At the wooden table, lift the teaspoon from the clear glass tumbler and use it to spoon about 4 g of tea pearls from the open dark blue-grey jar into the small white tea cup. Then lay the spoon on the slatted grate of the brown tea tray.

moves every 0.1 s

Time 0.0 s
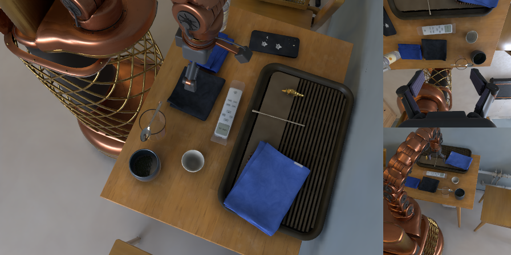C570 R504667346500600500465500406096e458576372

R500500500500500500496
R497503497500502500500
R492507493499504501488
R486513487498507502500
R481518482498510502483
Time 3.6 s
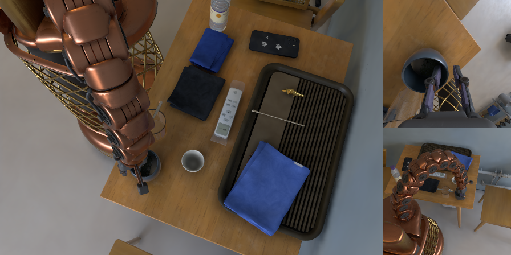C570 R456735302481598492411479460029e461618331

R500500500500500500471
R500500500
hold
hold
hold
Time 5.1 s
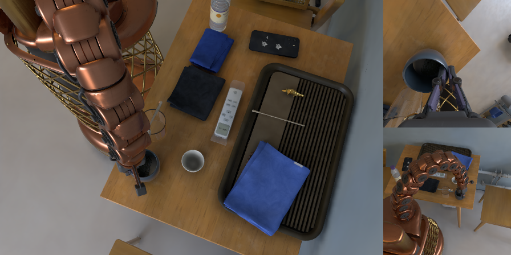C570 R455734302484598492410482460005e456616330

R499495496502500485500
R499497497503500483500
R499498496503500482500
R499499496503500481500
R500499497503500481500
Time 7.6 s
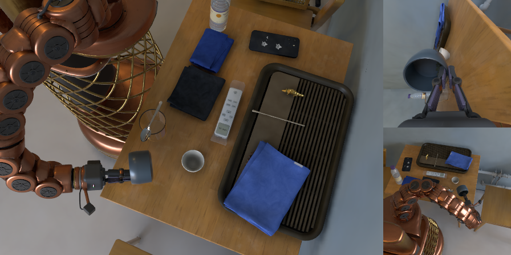C570 R457735298597522511481594471005e393669318

R500499500500500502500
R500499500500500506500e495485501
R499499501499500511500
R497499501498500515500
R497498499497500518500
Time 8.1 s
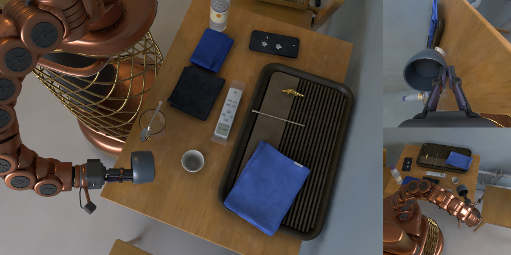C570 R457735298592537510468589469005e391660320

R497498500497500519500
R497497499497500518500
R497497501498500518500
R497496500497500518500
R498496501497499518500
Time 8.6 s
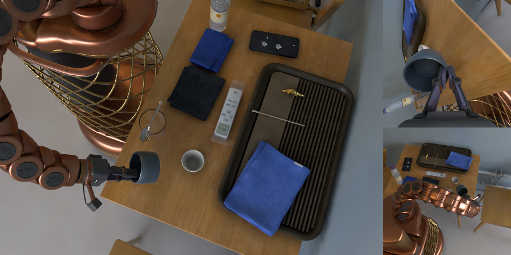C570 R456734298576564507441573465005e395641322

R498495500498499518500
R498496501498500518500
R498497501497500518500
R499496502497500518500
R499497502498500518500
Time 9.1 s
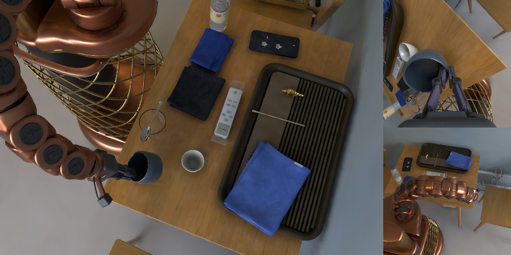C570 R455732298547588501419544461005e412624323

R499497501498500518500
R500497500497500519500
R501498503498500519500
R502499505498499519500
R502500504498499518500
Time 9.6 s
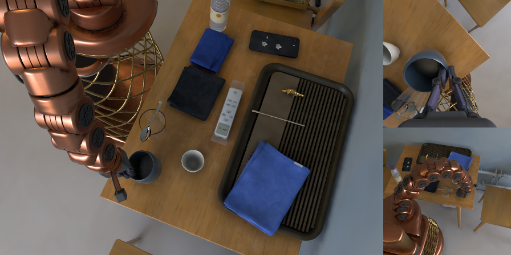C570 R455731299518598497410515460005e442615327

R502501504497500518500
R502502504497500518500
R503503505498500516500
R503504505499500512500
R502506505499500507500
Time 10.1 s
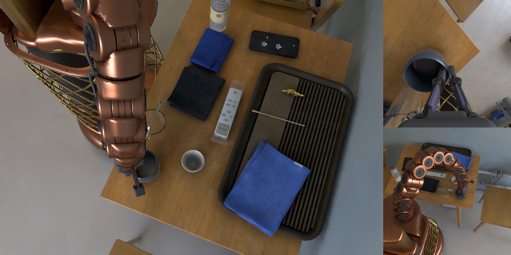C570 R455733301484598492410482460005e470619337

R501507504500500504500
hold
hold
hold
hold
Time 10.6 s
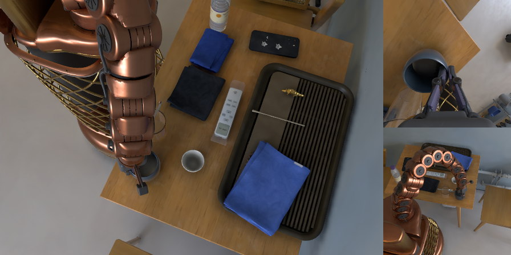C570 R456734302481598491411480460005e473621338

hold
R500499500500500500500
hold
hold
hold
R500499500
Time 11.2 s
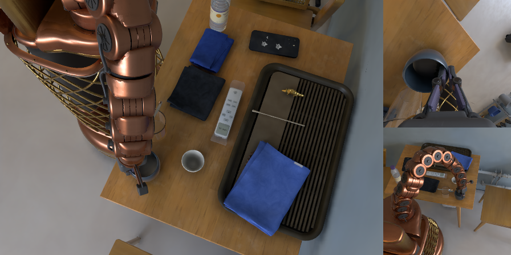C570 R456734302481598491411479460005e473621338

hold
hold
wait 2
R500500500500500500523
hold
hold
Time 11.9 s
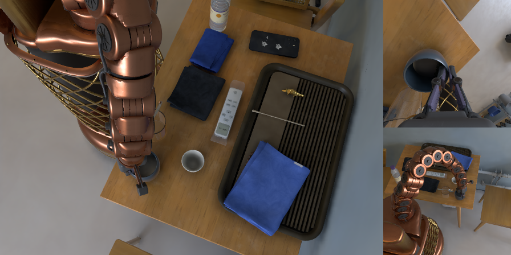C570 R455734302481598491411479460010e473621338

hold
hold
hold
R501497501
R503491503
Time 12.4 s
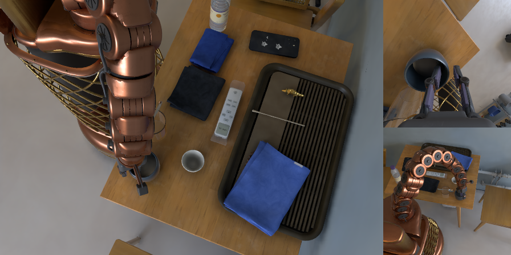C570 R456733302481598491411479460029e473621338

R504484505500498502500
R505479506501494504500
R506479507501490505500
R505485509502486507500
R504491511503483509500
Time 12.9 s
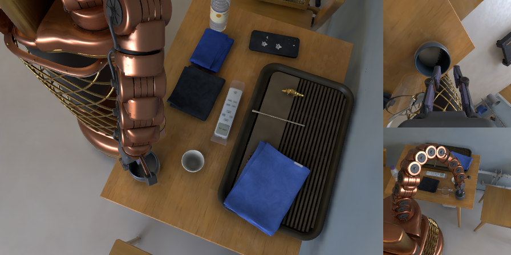C570 R458724306476596489419474448029e478615347

R504492511502483510500
R504491511502483509500
R505491511502483509500
R505491511502483509500
R505491511502483509500
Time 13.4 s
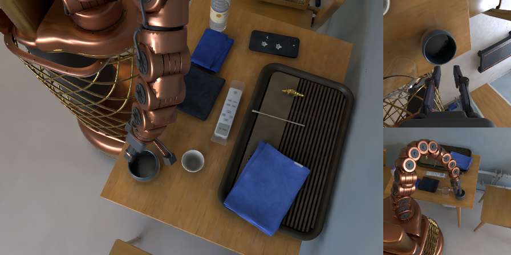C570 R460720311465592483442465426029e488614359

R504491511502483509497
R504491511502483510497
R504491511502484510500
R505492511502484509500
R505491511502483509500
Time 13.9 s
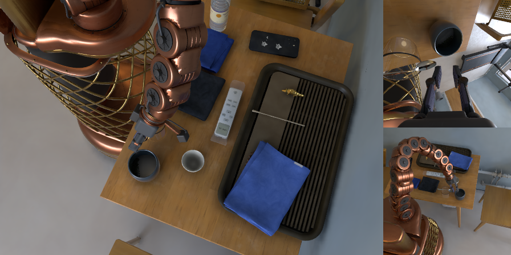C570 R463715318456586473478460411026e496614373

R505491511502483509500
R505491511502483509500
R504491510502483509500
R505491510502484509500
R505492510502485508500
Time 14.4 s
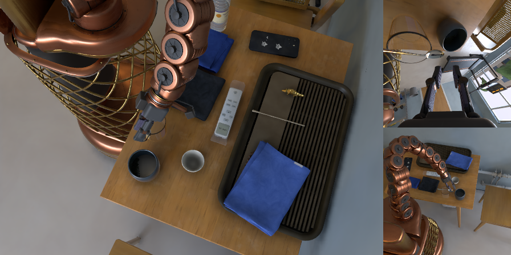C570 R465710324453579461514463408026e500615387

R503494508502488507500
R501496506501492505500
R501498503500496503500
hold
hold
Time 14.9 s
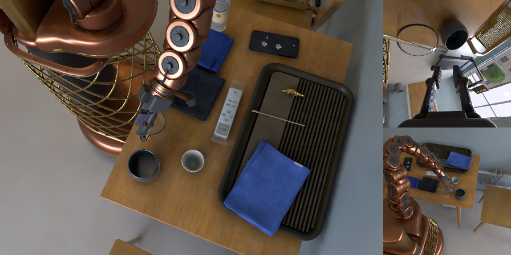C570 R466708326453576455529465411026e501615394

R500500500501500500500
hold
R500500500500500500500
hold
R500499500
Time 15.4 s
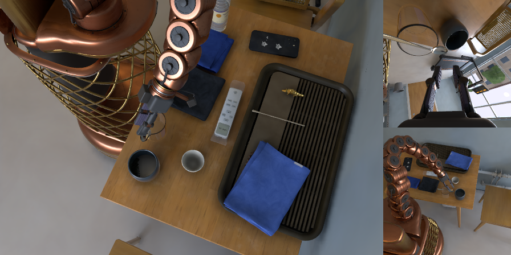C570 R466708326453576455529466411026e501615394

Re499502504
Re498503504
Re496503503
Re496502503
Re495503504
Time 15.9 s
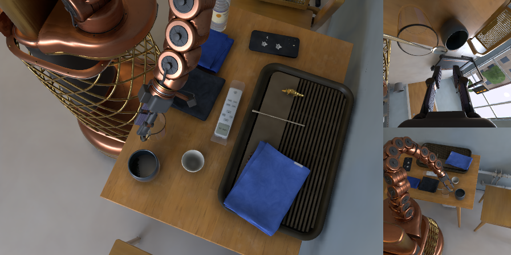C570 R466708326453576456529466411026e500616395

Re494503504
Re494503504
Re493504505
Re493506505
Re492506506
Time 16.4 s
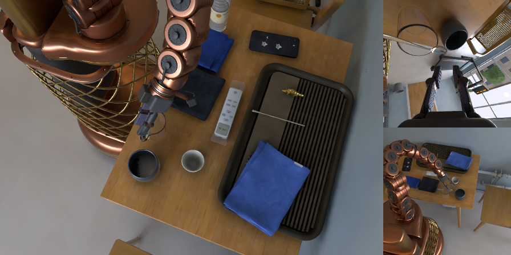C570 R466708326453576455529466411026e496618398

Re492506506
R501499499e492507506
Re492508506
Re492508506
Re493509505
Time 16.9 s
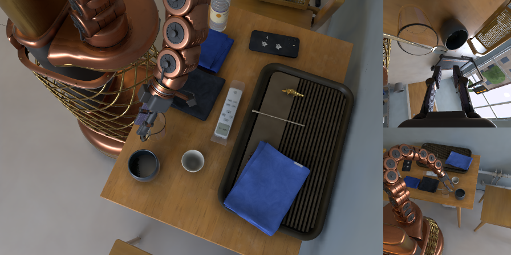C570 R466708326453576456529466411026e491621400

Re493509505
Re492509505
Re492510505
Re493511505
Re493511504
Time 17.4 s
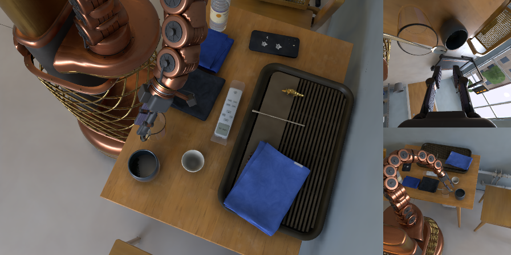C570 R466707326453576455529466411026e487626403

R500501500e493511504
Re493511504
Re494510504
Re495509503
Re495509502
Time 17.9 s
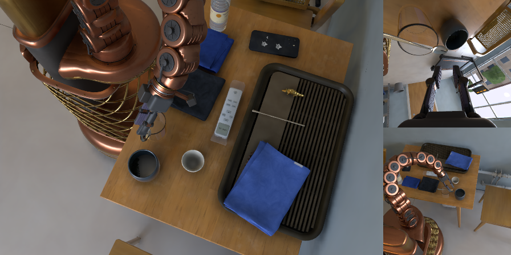C570 R466708326453576456529466411026e483631405

R501501499e496508502
Re497507502
Re498506501
hold
Re499504501
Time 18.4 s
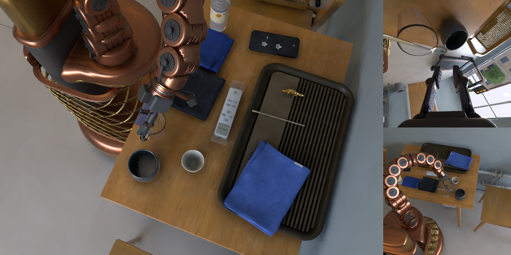C570 R466708326453576455529466411026e481634406

R499502500
hold
hold
hold
R501501503500497502500
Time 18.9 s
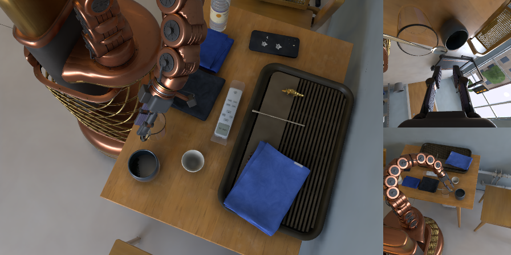C570 R466708326453576455530466411026e481635406

R503501506501493503500
R505501510501489505500
R506502513502486507500
R507502515502484509500
R507502515502483509500
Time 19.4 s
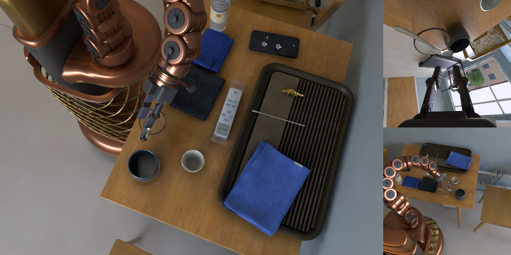C570 R469709333456571446554473420026e480637416

R508502516502483508500
R508502516502483508500
R507503516502484509500
R507504516502484509500
R508504516502483509500
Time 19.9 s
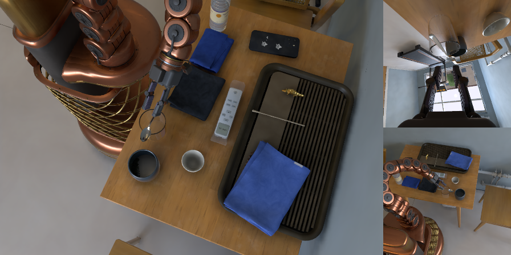C570 R473711341464566435580486441026e475639428

R507505517503483509500
R507507517503485508500
R508508516502487507500
R505506512501490505500
R502504507501494503500
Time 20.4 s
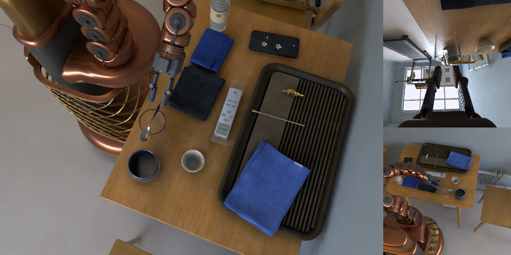C570 R476714349472564428593499462026e470641437

R502502504
R502501502501499500500
R501500501501499500500
R500500500
hold
hold
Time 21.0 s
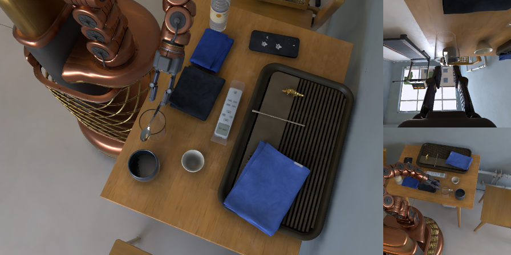C570 R476715350473564429593500464026e469640438

R499507499500499500500
R498513498
R498516498500499500500
R498516499500499500500
R496514500500500501500e500497487
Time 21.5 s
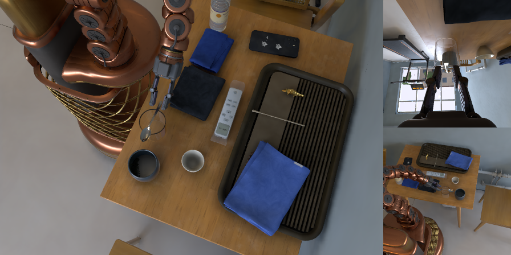C570 R475722349473564428594500466026e472644438

R497510500500500501500e493484471
R501506499e491482467
R503503498500499499500e493487473
Re496493485
hold
